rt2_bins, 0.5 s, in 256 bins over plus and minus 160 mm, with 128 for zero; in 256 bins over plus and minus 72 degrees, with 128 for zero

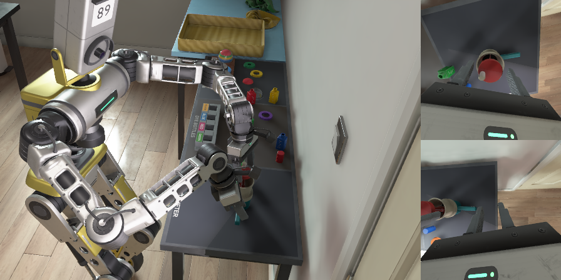R 562 -93 174, 40 19 -90, 42 -91 0, 32. L 520 90 148, 17 -3 -99, -20 -98 0, 72. Base. Camera 706 -866 1022, -24 75 -62, 94 34 5

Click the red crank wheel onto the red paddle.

0 128 128 128 128 128 128 180 111 156 169 126 120 128 88 128 128 128
